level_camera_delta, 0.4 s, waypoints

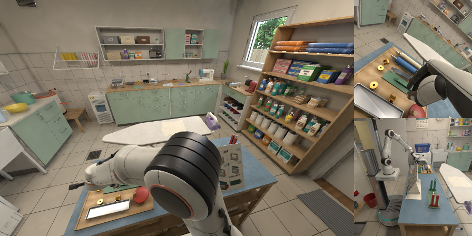R -336 674 377, 1 100 -3, -22 4 97, 2, tips 21 54 177, 34 78 178, 9 76 178, -14 57 94, -30 55 85. Base. Camera 816, 0 53 85, 100 0 0

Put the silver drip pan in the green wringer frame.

R492475476500500500548t500475500i500526500m500528500r500500500l501500500 B500500500
